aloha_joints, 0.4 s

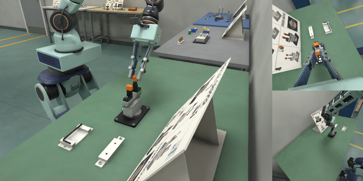R joints -36 30 -33 105 -24 49 102, 522 -70 165, 9 -54 -83, -99 -17 1, 20. Torso joints 386. Base. Camera 919 -599 455, -53 70 -48, 80 60 0
[-0.622, 0.527, -0.571, 1.840, -0.411, 0.863, 1.788, 0.15, 0.386, 0.000, 0.000, 0.000]

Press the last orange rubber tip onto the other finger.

[-0.621, 0.537, -0.568, 1.843, -0.408, 0.851, 1.794, 0.00, 0.386, 0.000, 0.000, 0.000]
